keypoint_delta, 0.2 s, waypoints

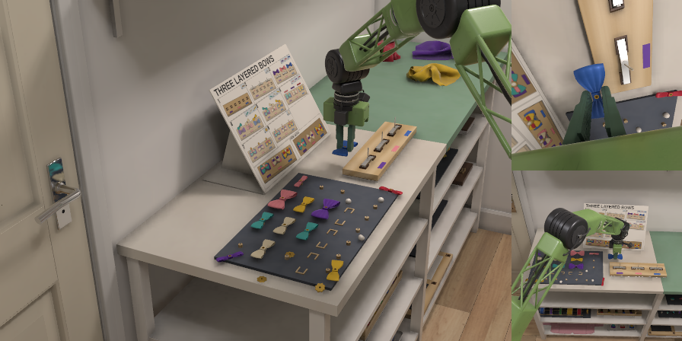R 212 849 1789, 0 100 0, 89 0 -46, 18. Base. Camera 910, -1 45 89, 100 3 0

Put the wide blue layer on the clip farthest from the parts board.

R528493544517501493485501510 B500500500
